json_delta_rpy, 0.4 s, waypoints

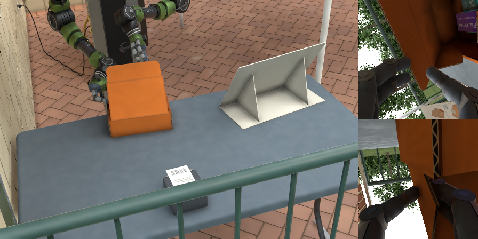R 522 -112 860, 97 22 -13, -22 98 0, 0, tips 0 -5 143, 12 8 147, -12 10 145. L 421 59 963, 96 1 -29, -27 44 -86, 20, tips 0 20 145, 12 -18 147, -12 -18 146. Base. Camera 2191 -147 1876, -81 16 -57, 23 97 -5

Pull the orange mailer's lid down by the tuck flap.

{"right": {"position": {"x": 0.8, "y": -0.1, "z": -3.3}, "rotation": {"roll": -0.2, "pitch": 0.8, "yaw": 0.1}, "thumb": {"thumb_x": 0.0, "thumb_y": 11.1, "thumb_z": -4.4}, "index": {"index_x": 0.0, "index_y": -25.0, "index_z": -16.0}, "middle": {"middle_x": 0.0, "middle_y": -4.8, "middle_z": -1.8}}, "left": {"position": {"x": 12.3, "y": -31.7, "z": 30.8}, "rotation": {"roll": -23.4, "pitch": 16.5, "yaw": 4.0}, "thumb": {"thumb_x": 0.0, "thumb_y": -0.2, "thumb_z": -0.1}, "index": {"index_x": 0.0, "index_y": -0.3, "index_z": 0.2}, "middle": {"middle_x": 0.0, "middle_y": -0.3, "middle_z": 0.1}}, "base": {"forward": -0.1, "left": 0.0, "turn_left": 0.0}}
